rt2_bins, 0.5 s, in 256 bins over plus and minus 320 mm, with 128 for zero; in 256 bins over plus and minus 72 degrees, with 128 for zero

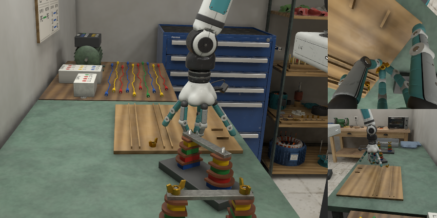R 478 45 52, 0 0 -100, 38 92 0, 12, tips 0 -14 146, 99 -32 140, 8 12 146, -8 11 146, -98 -32 141. Base. Camera 671 1071 451, -9 -95 -31, -100 9 4

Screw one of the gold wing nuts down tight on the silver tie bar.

0 128 128 134 128 128 128 255 128 128 128 127 128 128 128 128 128 128 128 128 129 128 128 128 128 128
